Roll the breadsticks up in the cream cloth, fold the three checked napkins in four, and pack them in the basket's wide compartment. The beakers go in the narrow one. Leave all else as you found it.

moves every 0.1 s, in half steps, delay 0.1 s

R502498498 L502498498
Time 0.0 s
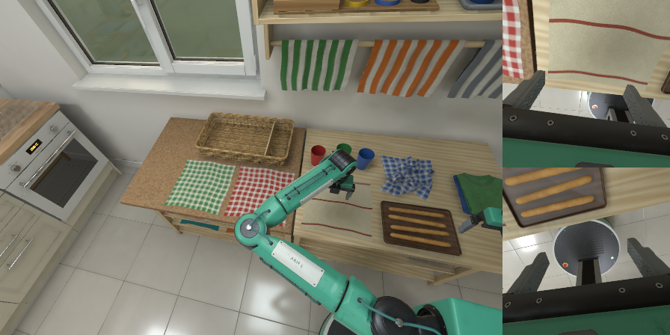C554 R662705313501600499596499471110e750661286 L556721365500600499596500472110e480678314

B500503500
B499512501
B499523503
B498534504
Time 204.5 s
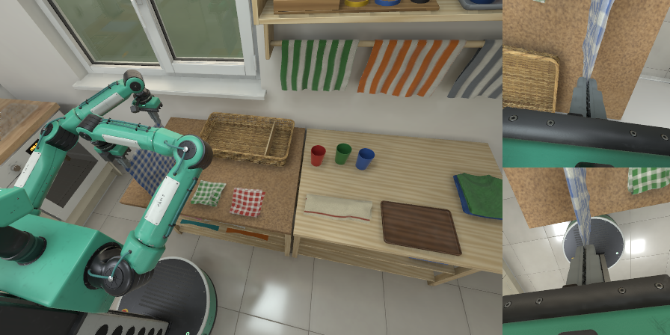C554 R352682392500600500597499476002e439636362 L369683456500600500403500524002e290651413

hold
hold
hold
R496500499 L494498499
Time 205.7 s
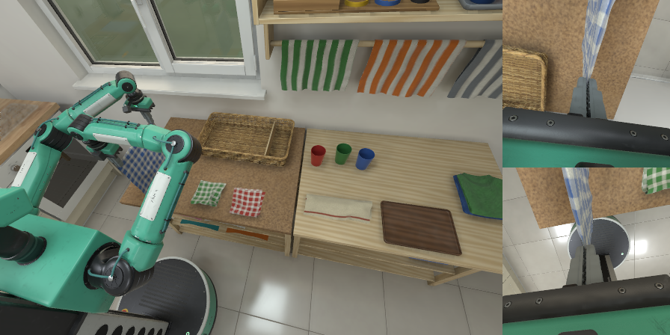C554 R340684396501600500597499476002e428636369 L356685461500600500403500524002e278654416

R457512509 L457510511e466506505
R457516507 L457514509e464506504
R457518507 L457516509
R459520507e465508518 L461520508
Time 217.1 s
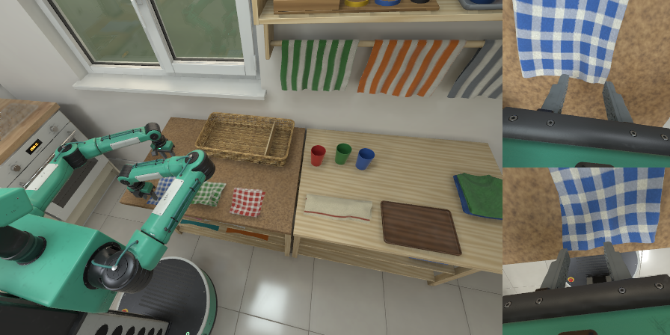C554 R343753394500600500599500486048e431673378 L354754458500600500401500514048e270688419

R522494499502472500500 L490494484500470500500
R529494502502468500500 L488492480500468500500
R533494503500466498500 L487492476500468500500
R536492505500468498500 L486492474500468500500
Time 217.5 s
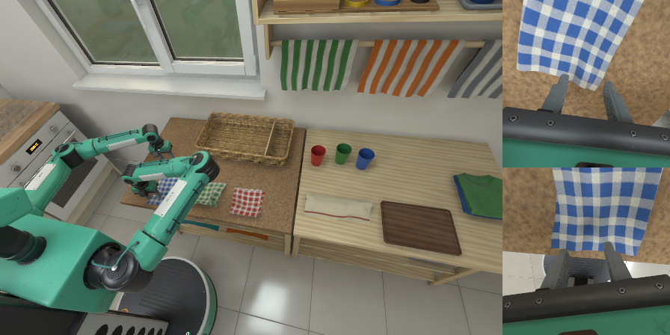C554 R349752394500600500600500510048e437672375 L352753454500600500400500490048e266688419

R537494509500468500500 L484494475500468500500e480494500
R537496512500468500500e529492482 L486494474500468500500
R536496515500468500500 L486494474500468500500
R534496517500468500500 L484496473500466500500
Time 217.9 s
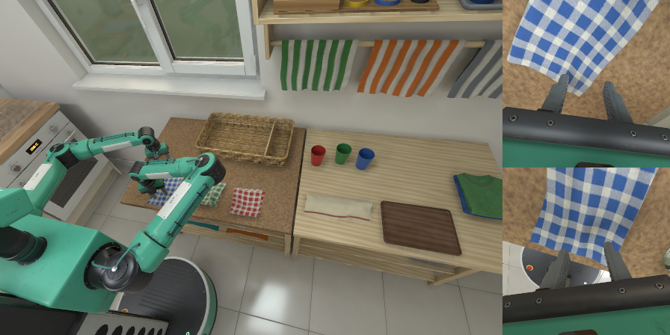C554 R358751397500600500594500534048e443670371 L349752449501600501406501466048e261687419

R532498518502466500500 L486498472498466500500
R531498520502466498500 L486498474498468500500
R529498522500468498500 L488498472500468500500
R530500524500468500500 L488498472500468500500
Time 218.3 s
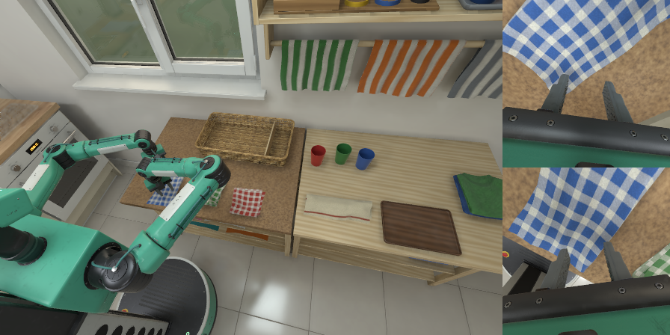C554 R365751402500600500582500557048e447671368 L346751443500600501418501443048e256688419

R528500525500468500500 L486500472498468500500
R526500527502468500500 L488500472498468500500
R522502528502468500500e503500497 L490500472500468500500
R520504528500468500503 L490502472500468500500
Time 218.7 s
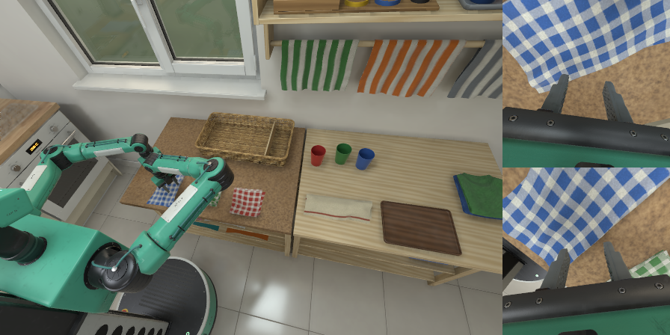C554 R371752408500600500565500576048e450671366 L343752437500600500435500424048e252689418

R519504531500466500500 L492504471500468500500
R517506531500468500500 L494504473500468500500e496502499
R513504530502468500500 L495504475500468500500
R508504529502468498500 L497504476498468500500
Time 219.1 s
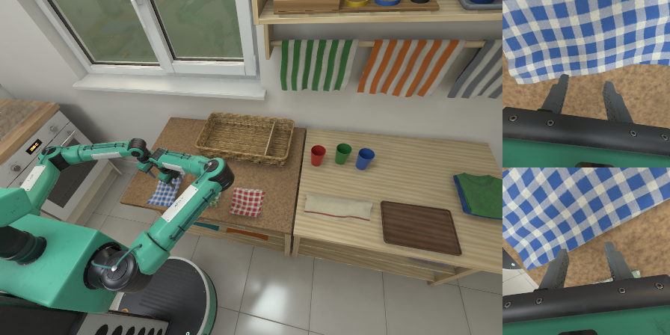C554 R374753416499600500544500590051e449672367 L342753431500600501456501410048e250690418

R505504523502470498500 L498506480498468500500
R502502518500472500500 L499504484500472500500
R503502512500480500500 L499502488500480500500
R501502504502488500500 L501500494500488500500
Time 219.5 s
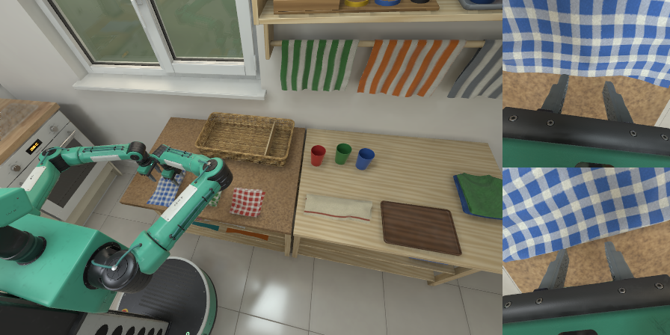C554 R375754420500600500525500597051e448674368 L342754428500600500476500403048e250691417

R500500500
R500498500500498500500 L499498496
L499498496500500500500
L500498498
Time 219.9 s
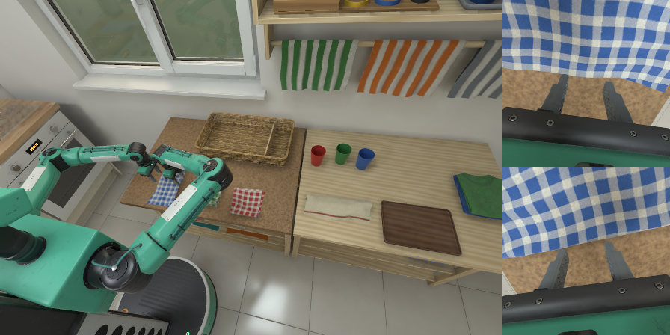C554 R375754421500600500522500598051e448674368 L342754428500600500478500402048e250691417

hold
L500502498
L500508498
L502516498500498500500
L502520498
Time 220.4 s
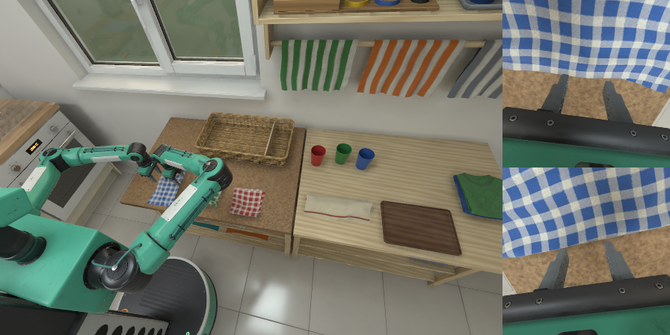C554 R375754421500600500522500598051e448674368 L342756428500600500478500402048e250693417

L502520500
L502520500
L502522498500498500500
L502520498
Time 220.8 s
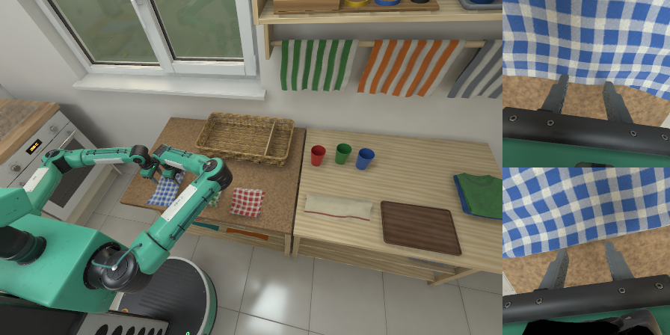C554 R375754421500600500522500598051e448674368 L342761428500600500479500402048e251695417

L500514498
L502510498
L505504497
L509502496e515498503
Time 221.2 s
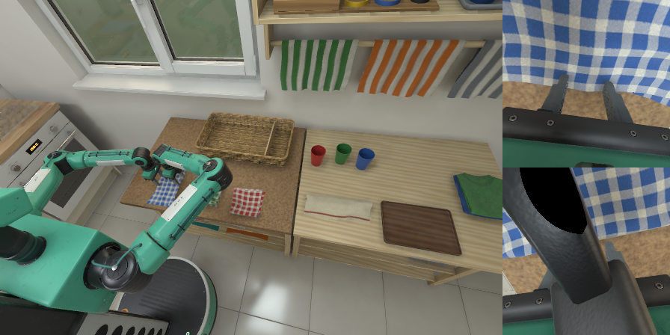C554 R375754421500600500522500598051e448674368 L343764428500600500480500402048e252697417

L512502497
L514502497
L513502495
L513502493
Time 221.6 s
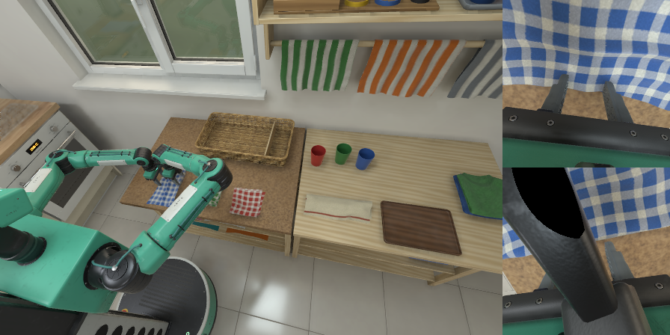C554 R375754421500600500522500598051e448674368 L345764427500600500480500402048e254696417

L513502493
L513502495
L513502495
L511500496
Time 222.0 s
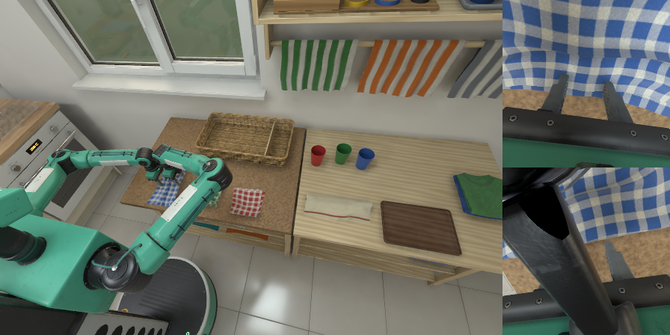C554 R375754421500600500522500598051e448674368 L348764427500600500480500402048e257696418

R498502498 L507496496
R496506499e493502506 L502490498
R494508501e493504506 L492490500
R492510502500498500500e493508506 L482494502
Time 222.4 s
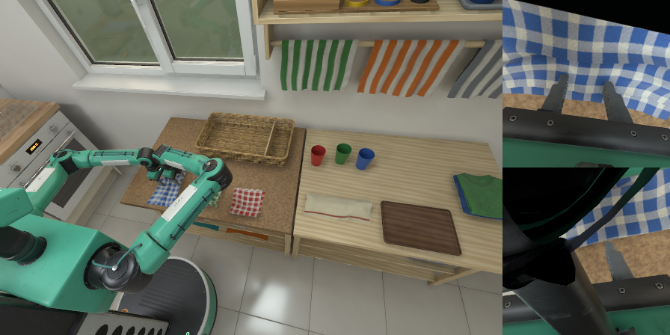C554 R375756421500600500522500598051e447674369 L349763426500600500479500402048e257696418

R492514500e493510506 L478498503
R492512502e493510506 L480496502
R494510501500498500500e493510506 L480498502
R496506499e495504503 L482498502
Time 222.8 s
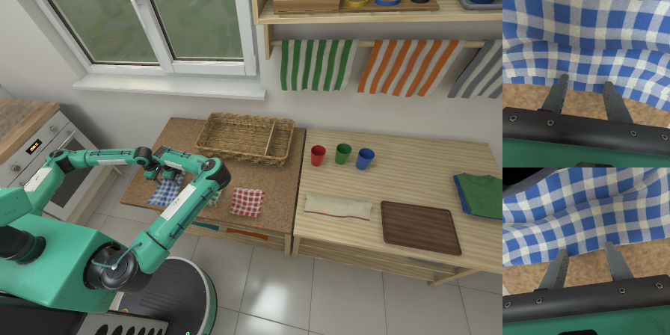C554 R373759421500600500521500598051e445676370 L345762427500600500479500402048e253695417

R498502498 L488498501
hold
R500496500
hold
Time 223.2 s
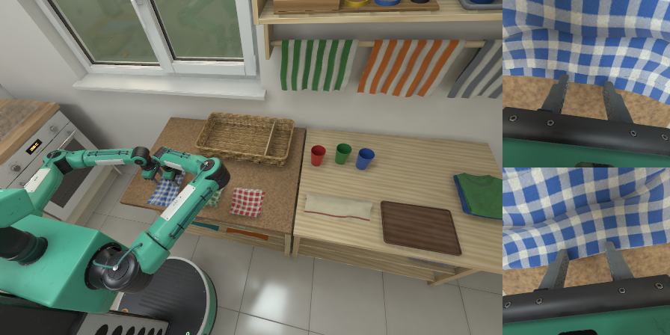C554 R373759422500600500520500598051e445676370 L343762428500600500480500402048e251696417

hold
hold
L500500498
L500500500
hold
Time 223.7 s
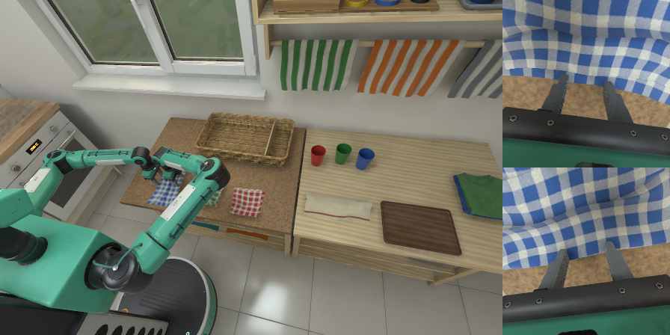C554 R373759422500600500520500598051e445676370 L343762428500600500480500402048e251696417

hold
hold
R500504498 L500500498
R502510498 L500504498
R502512498 L500506498
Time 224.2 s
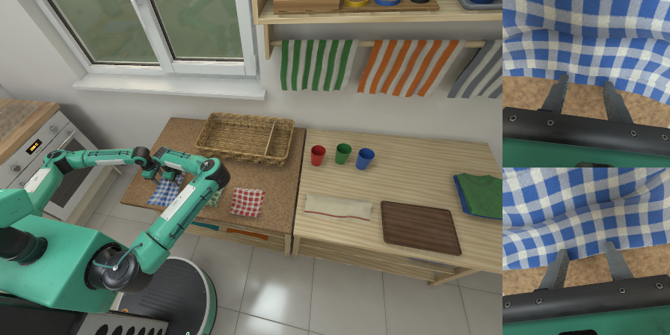C554 R373761422500600500520500598051e445677370 L343763428500600500480500402048e251696417

R502512498500500500497 L500504498
R502512498 L500504498
R502510498 L500504500
R502506498
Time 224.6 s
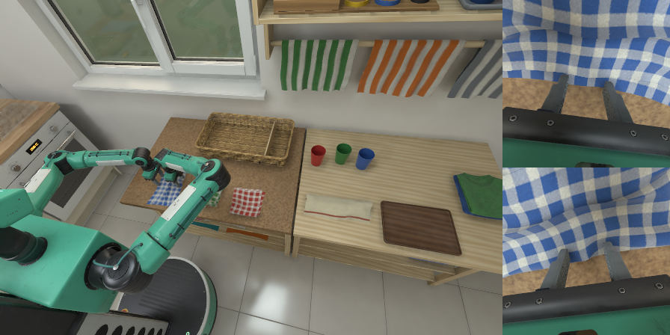C554 R373763422500600500520500598048e445678370 L343764428500600500479500402048e251697417

hold
R502506498500500500496 L500504500500500500495
hold
hold
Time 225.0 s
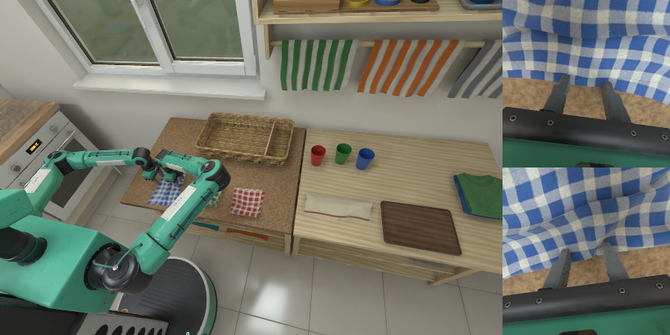C554 R373763421500600500520500598044e445678370 L343764428500600500479500402044e251697417

hold
R500504500502500500494 L498504498500500500494
hold
hold
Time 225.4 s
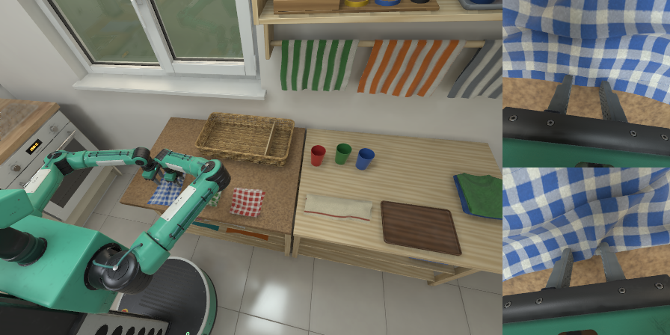C554 R373763421500600500520500598038e445678370 L343764428500600500479500402038e251697417

R500504500500500500494 L500504498500500500494
hold
hold
R502504498502500500494 L500504500500500500494
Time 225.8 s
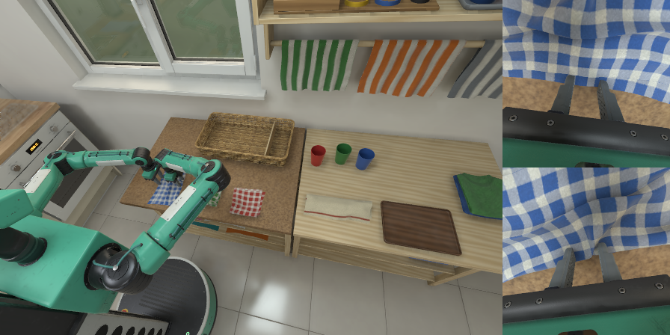C554 R373763421500600500520500598033e445679370 L343764428500600500479500402033e251697417

hold
hold
R500504500500500500494 L498504498500500502494
hold
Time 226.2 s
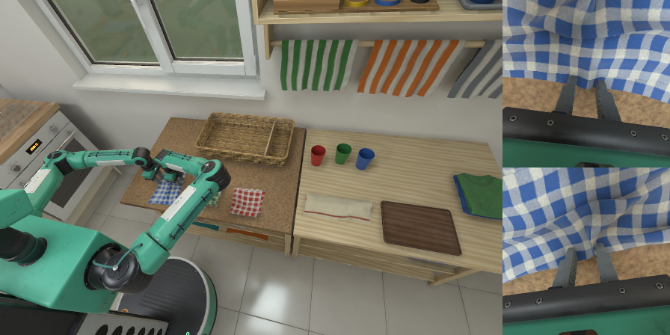C554 R373763421499600500520500598021e445679370 L343764428500600500479500402022e251697417

hold
R500504500502500500494 L500504500500500500494
hold
hold
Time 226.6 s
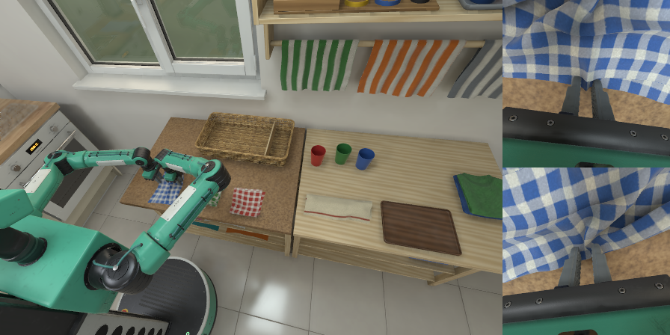C554 R373763421500600500520500598016e445679370 L343764428500600500479500402016e252697417

R502504498500500500494 L500504498502500500494
hold
hold
R500504498500500500496 L498504500500498500497
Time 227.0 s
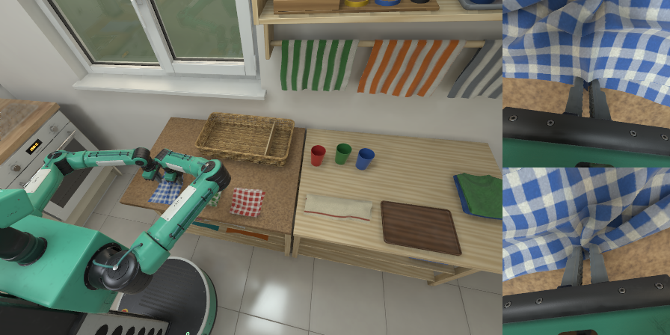C554 R373763422500600500521500598011e445678370 L343764428500600500479500402010e251697417

hold
R499504496500500500503 L498504500500500500504
R499504496500500500497 L498504500500500500497
hold
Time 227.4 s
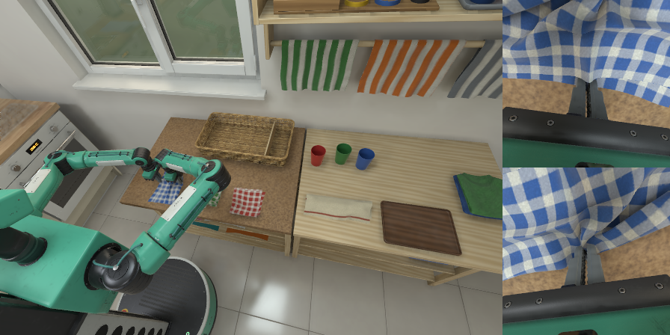C554 R373763422500600501521500598004e445678370 L343764428500600500480500402005e251697417

L498504500500500500497
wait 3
R499504496500500500504
L498504498500500502504
hold
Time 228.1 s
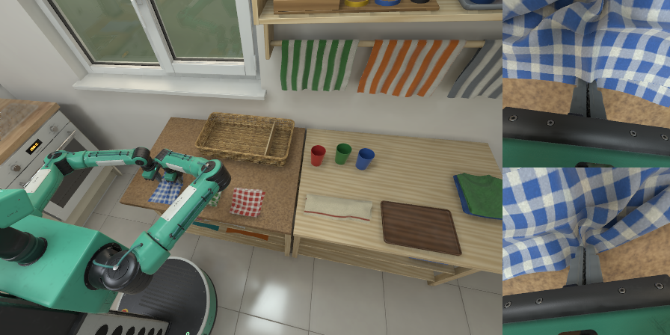C554 R373763422500600501521499598002e445678370 L343764428500600500480500402002e251697417

hold
R499500496 L498500500
R499496496 L498496500
R500490498 L500488500502502500500e502488502
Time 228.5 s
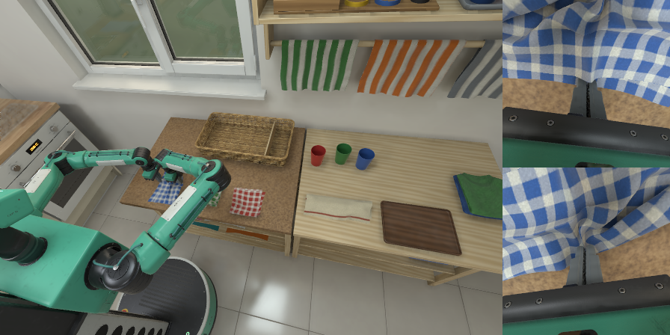C554 R373763422500600501521500598002e445678370 L343764428500600500480500402002e251697417

R500480498 L500480500
R502470498500502500500 L500472500
R502464500 L500466500
R500458502 L500456502500502500500
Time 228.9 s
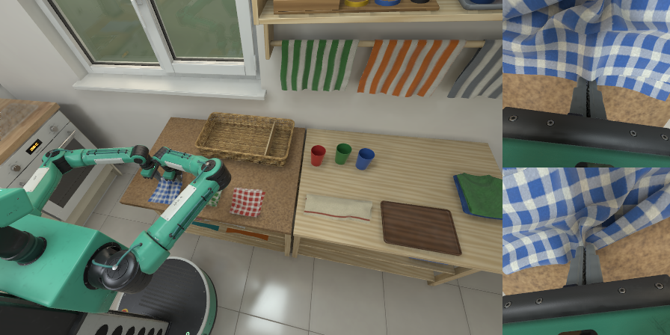C554 R374757422500600500522500598002e446675369 L343758429500600500479500402002e251693417

R500452500500502500500 L500450502
R500448500 L498448502
R500446502e500472498 L498446502500502500500
R500446502e498468498 L500446502
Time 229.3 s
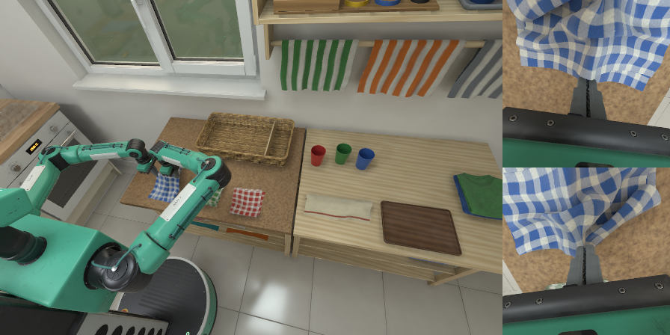C554 R374746422499600500522500597002e447670368 L343747429500600500477500403002e251688418

R500446502500502498500 L501446504
R501446504 L501448506
R501446506 L501448506500502500500
R501448506 L502446508
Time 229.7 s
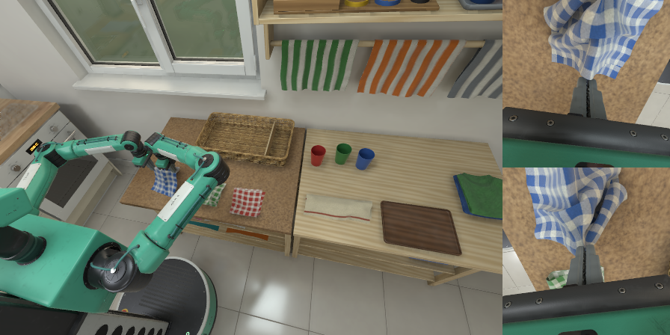C554 R374734424500600500523500597002e447664368 L343735431500600500477500403002e251682418

R501448506500502500500 L502446508e507468503
R502446508 L502448510
R502446510e494476499 L502448510500502502500
R503448512500502500500e492476500 L502448510
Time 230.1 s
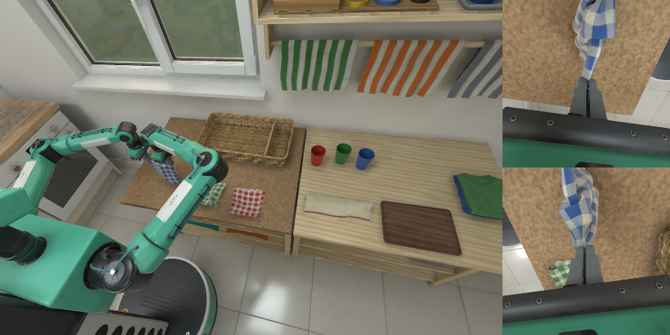C554 R375723426500600500524500597002e446658367 L344724433500600500476500403002e252675419

R503448512e492478500 L503448512
R504448511502502500500e494480499 L503450514502500500500
R503450514504500499500e494482499 L503448516506502499500
R505452515506500499500e493478497 L505450515508502498500
